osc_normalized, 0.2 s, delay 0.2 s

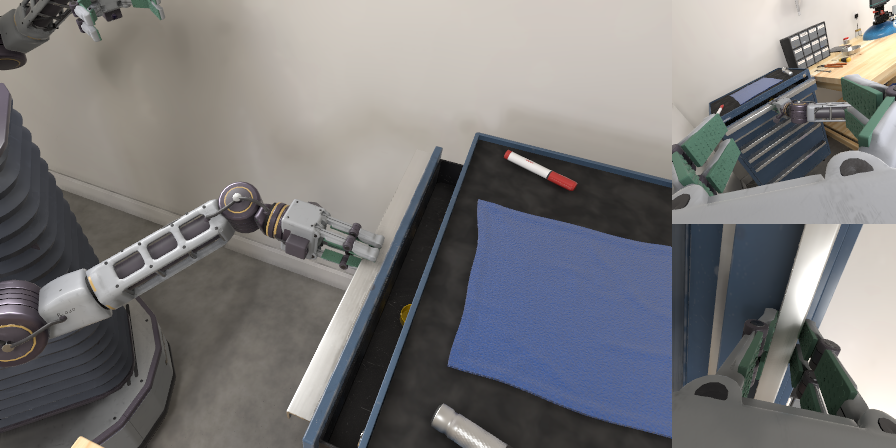R 736 -435 65, 74 -67 -10, 7 -7 100, 25. L 467 56 297, 28 -96 -8, -96 -28 -6, 112. Camera 483 -885 684, 27 63 -73, 93 -38 2

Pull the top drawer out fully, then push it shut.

[-0.210, 0.212, -0.001, 0.000, 0.000, 0.000, 0.99, 0.006, -0.002, -0.002, 0.000, 0.000, 0.000, -1.00]
